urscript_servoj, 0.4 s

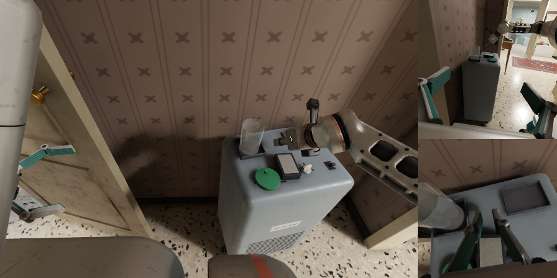R joints -1 91 32 119 -123 60 10, 667 -486 773, 62 10 -77, 16 -99 0, 24. L joints 36 54 -10 144 -88 46 -57, 477 99 868, 23 -97 -11, -97 -21 -12, 144. Torso joints 84. Camera 192 -226 1280, 70 -2 -72, -2 -100 0
servoj([-0.0180, 1.5825, 0.5628, 2.0840, -2.1505, 1.0472, 0.1799]) # right
rq_move(213) # right
servoj([0.6198, 0.9352, -0.1700, 2.5113, -1.5417, 0.8026, -0.9918]) # left
rq_move(0) # left
set_torso([0.084])

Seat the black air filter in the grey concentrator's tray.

servoj([0.0070, 1.3579, 0.7882, 2.2792, -2.3305, 1.4855, 0.0881]) # right
rq_move(127) # right
servoj([0.6226, 0.9360, -0.1689, 2.5131, -1.5430, 0.8023, -0.9880]) # left
